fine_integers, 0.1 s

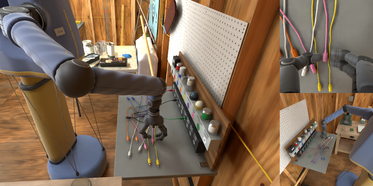R 765 -211 24, 4 -3 -100, 98 19 3, 21, tips 0 -23 159, 15 21 160, -15 21 160. Base. Camera 874 -969 837, -21 81 -54, 97 26 1
76461,-21109,2374,19702,23825,-6,2139,0,-2272,15887,1517,2126,16034,-1517,2108,16008,0,0,0

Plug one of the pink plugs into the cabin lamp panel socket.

76376,-21031,905,19650,23763,93,2133,0,-2235,15936,1517,2136,16027,-1517,2152,16019,-2,-7,-2
